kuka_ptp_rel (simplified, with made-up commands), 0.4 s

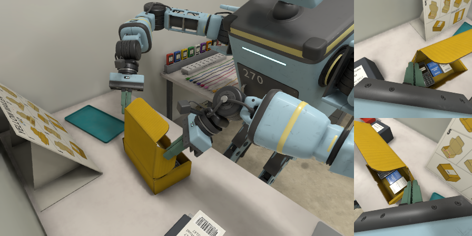R joints 126 53 -106 104 100 -38 -19, 581 -172 963, 38 56 -74, 89 -45 12, 2. L joints 117 38 -95 117 51 -61 55, 559 71 965, 61 -32 -72, -54 -83 -8, 2. Torso joints 406. Base. Camera 765 407 1380, -45 -66 -60, -84 54 3

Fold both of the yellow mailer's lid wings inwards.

R: PTP_REL {A1 -6.53, A2 1.63, A3 6.46, A4 12.03, A5 -35.29, A6 -5.52, A7 45.86}
R: GRIP(0.0)
L: PTP_REL {A1 -1.72, A2 -5.08, A3 -0.11, A4 2.08, A5 -8.88, A6 -12.08, A7 17.59}
L: GRIP(3.2)
SET_torso({t1 1.7})
